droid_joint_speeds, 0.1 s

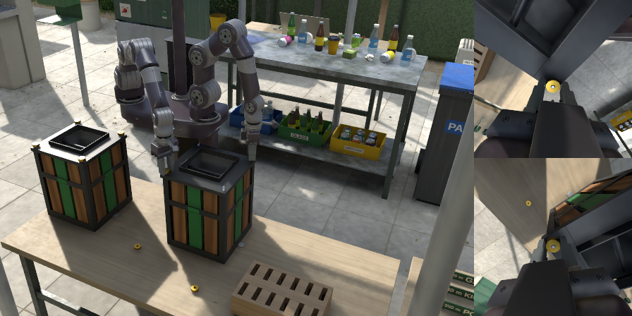R joints -53 33 26 79 0 42 164, 332 170 370, 0 0 -100, -93 36 0, 29. L joints 84 -1 39 127 0 15 -146, 86 417 375, 0 -1 -100, -88 -47 0, 33. Torso joints 766. Base. Camera 1566 1044 1323, -78 -36 -51, -44 90 2

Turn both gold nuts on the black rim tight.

[0.00, 0.02, -0.01, -0.02, 0.00, 0.02, 0.00, 0.47, -0.01, 0.01, 0.00, -0.01, 0.00, 0.01, 0.01, 0.47, -0.002, 0.000, 0.000, 0.00]
